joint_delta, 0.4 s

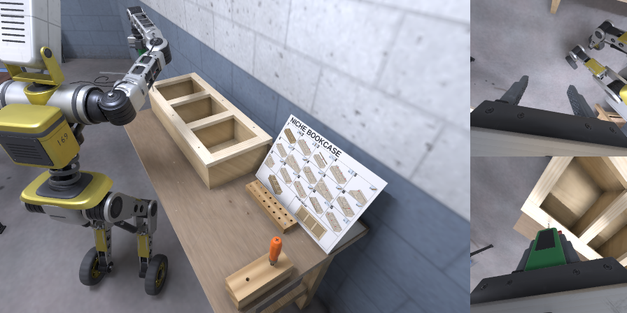R joints 105 13 -87 53 98 -103 41, 557 -98 311, 1 -1 -100, 1 -100 1, 42. L joints 104 74 -87 122 105 -103 -5, 332 301 254, -5 -1 -100, -82 -57 5, 78. Torso joints 359. Base. Camera -622 -686 810, 74 10 -66, 14 -99 1

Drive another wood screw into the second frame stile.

R482503495504497515504490 L500496500494500499499500 T499 B500500500
